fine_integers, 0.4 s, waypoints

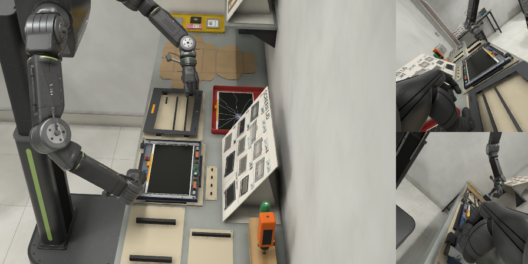R 308 -291 34, 0 33 -94, 0 94 33, 0, tips 18 37 68, 14 40 105, 5 36 62, -8 34 56, -19 32 50. L 464 145 110, 0 -26 -97, -18 95 -25, 17, tips 14 -19 90, 14 -61 92, 6 -36 63, -8 -34 55, -18 -33 50. Base. Camera 558 -1561 1340, -2 77 -64, 100 4 2
30800,-29057,3361,52,30961,5244,0,1757,3682,6788,1444,3999,10455,538,3639,6239,-831,3382,5558,-1880,3228,5044,46369,14538,11046,2733,-30804,4043,1736,1412,-1871,9036,1404,-6087,9151,558,-3646,6291,-797,-3363,5518,-1786,-3273,4995,0,0,0

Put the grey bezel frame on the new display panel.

30809,-29068,4275,63,30953,5264,0,1752,3674,6786,1444,4099,10455,536,3638,6229,-810,3373,5621,-1879,3229,5037,46313,14548,11050,2733,-30800,4046,1757,1425,-1884,9031,1407,-6093,9148,556,-3646,6300,-801,-3375,5508,-1783,-3276,5041,-1,2,-3
